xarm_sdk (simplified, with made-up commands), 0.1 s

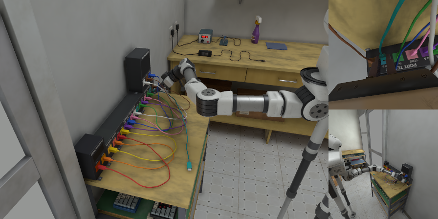R 913 -274 59, 72 1 -70, -1 100 0, 16. Base. Camera 525 847 721, 25 -79 -56, -96 -29 -2
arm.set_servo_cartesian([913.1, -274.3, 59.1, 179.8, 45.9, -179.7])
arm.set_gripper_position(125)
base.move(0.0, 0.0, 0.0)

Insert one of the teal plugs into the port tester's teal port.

arm.set_servo_cartesian([913.4, -274.2, 59.3, 179.9, 46.0, -179.8])
arm.set_gripper_position(0)
